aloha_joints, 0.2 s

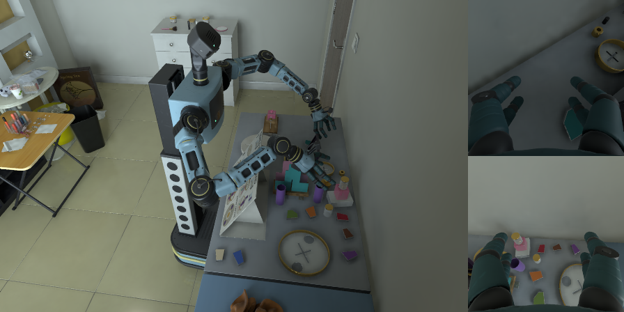R joints 51 60 -41 115 -133 64 -53, 608 -247 1085, 81 15 -57, 18 -98 0, 112, tips 19 -66 131, 19 66 131, -19 66 131, -19 -66 131. L joints 84 57 -110 80 -81 28 -101, 625 306 862, 53 -29 -80, -48 -88 0, 73, tips 19 44 131, 19 -45 131, -19 -46 132, -19 46 131. Torso joints 704. Base. Camera 517 -1145 1926, -21 72 -66, 97 25 -3
[1.475, 0.994, -1.922, 1.389, -1.411, 0.492, -1.769, 0.66, 0.019, 0.044, 0.131, 0.019, -0.045, 0.131, -0.019, -0.046, 0.132, -0.019, 0.046, 0.131, 0.898, 1.044, -0.722, 2.006, -2.321, 1.113, -0.929, 1.00, 0.019, -0.066, 0.131, 0.019, 0.066, 0.131, -0.019, 0.066, 0.131, -0.019, -0.066, 0.131, 0.704, 0.000, 0.000, 0.000]

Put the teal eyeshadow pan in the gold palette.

[1.506, 0.964, -2.002, 1.417, -1.572, 0.491, -1.512, 0.43, 0.019, 0.036, 0.131, 0.019, -0.032, 0.131, -0.019, -0.033, 0.131, -0.019, 0.032, 0.131, 0.898, 1.044, -0.722, 2.007, -2.321, 1.114, -0.929, 1.00, 0.019, -0.066, 0.131, 0.019, 0.066, 0.131, -0.019, 0.066, 0.131, -0.019, -0.066, 0.131, 0.704, 0.000, 0.000, 0.000]
